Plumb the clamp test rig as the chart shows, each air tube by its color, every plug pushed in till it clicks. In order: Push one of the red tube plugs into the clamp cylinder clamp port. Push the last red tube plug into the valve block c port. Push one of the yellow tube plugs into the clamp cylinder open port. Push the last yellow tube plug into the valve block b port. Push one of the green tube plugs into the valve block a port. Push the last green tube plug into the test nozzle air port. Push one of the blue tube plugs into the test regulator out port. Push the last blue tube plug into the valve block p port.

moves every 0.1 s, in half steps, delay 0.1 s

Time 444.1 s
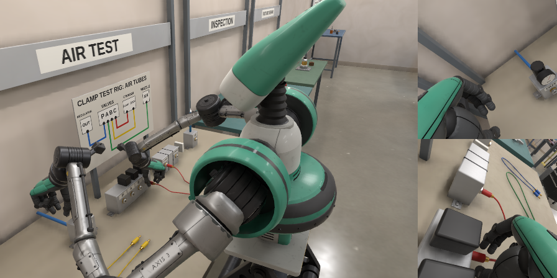C526 R442684526496600502564501577025t515527625i523567625m506567625r490541564l479539559e503599518 L400634416500600499591500459024t515473624i524434625m506434625r490459566l479461560e459624339

R531456486r500499501
R548444474500506500500r500499501
R554450445500526500500
R547468415499548498500e493492494
R523490391498562496500e466500463
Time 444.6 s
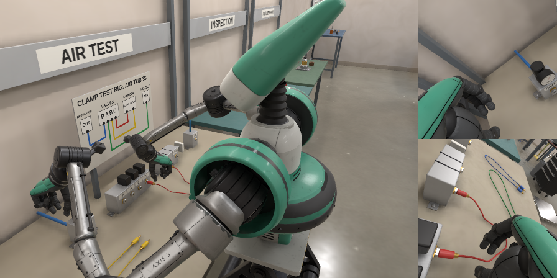C526 R453673515495600503576502565025t515527625i523567625m506566625r490540566l479539559e507593524 L401634416500600499591500459024t515473624i524434625m506434625r490459566l479461560e459624339

R498502383496568495500e446504439
R487510383497572497500e448512433
R485508388497574497500e460522439
R489508391495574498500
R489510391496572500500
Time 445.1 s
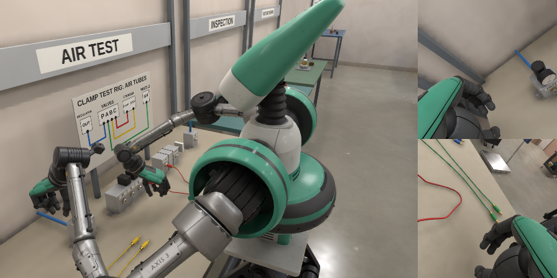C526 R451675486500600503600500508025t515527625i523567625m506566625r490540566l479539559e496597510 L400634416500600499591500459024t515473624i524434625m506434625r490459566l479461560e459624339

R488510389496572502500
R486510386496572502500
R486514381496570500500
R486522381496566500500
R490540399496550502500
